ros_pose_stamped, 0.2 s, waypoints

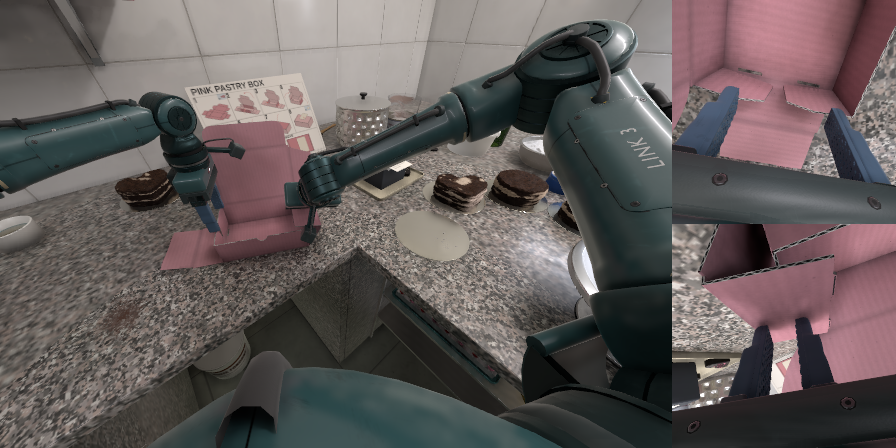R 559 -68 78, 70 6 -71, 3 99 12, 21. L 553 138 93, 0 0 -100, -100 1 0, 72. Base. Head -15 42. Camera 109 -22 412, 72 -19 -67, -26 -97 0
right_pose: {position: {x: 0.5587, y: -0.0684, z: 0.0777}, orientation: {x: 0.036, y: 0.925, z: 0.048, w: 0.375}}
right_gripper: {position: 0.0206}
left_pose: {position: {x: 0.5526, y: 0.1376, z: 0.0927}, orientation: {x: 0.704, y: -0.710, z: 0.002, w: 0.001}}
left_gripper: {position: 0.0724}
base: {forward: 0.0000, left: 0.0000, turn_left: 0.000}
head: {pan: -0.264, tilt: 0.734}

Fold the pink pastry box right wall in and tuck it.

right_pose: {position: {x: 0.5585, y: -0.0699, z: 0.0690}, orientation: {x: 0.037, y: 0.931, z: 0.048, w: 0.361}}
left_pose: {position: {x: 0.5553, y: 0.1440, z: 0.0930}, orientation: {x: 0.704, y: -0.710, z: 0.002, w: 0.001}}
base: {forward: -0.0002, left: 0.0003, turn_left: 0.000}
head: {pan: -0.266, tilt: 0.733}
